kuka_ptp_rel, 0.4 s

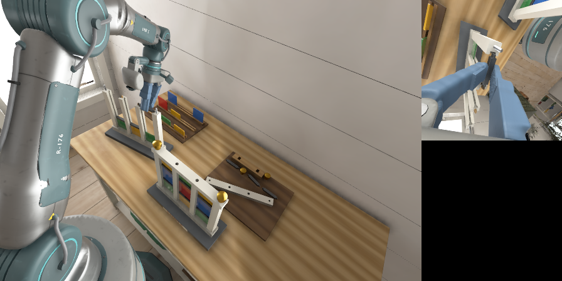R joints -23 36 83 6 82 -77, 512 232 994, -38 -4 -93, -92 -12 38, 10. Torso joints 144. Base. Camera 115 -279 1500, 60 32 -73, 56 -82 11

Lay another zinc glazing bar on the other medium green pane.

PTP_REL {A1 0.01, A2 0.84, A3 0.68, A4 0.02, A5 -1.51, A6 -0.18}
GRIP(6.9)
